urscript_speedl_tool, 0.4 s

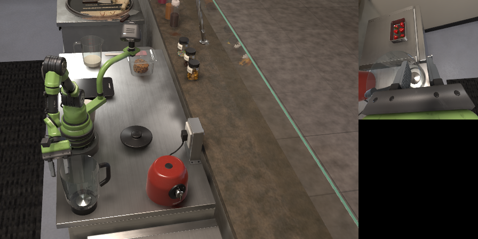R -332 1066 935, 25 60 -76, -97 9 -24, 36. Camera 1278, 5 65 76, 100 -8 0

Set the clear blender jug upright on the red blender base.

speedl(in_tool([-0.015, 0.000, 0.013, 0.00, 0.00, 0.00]), a=5)
rq_move(157)
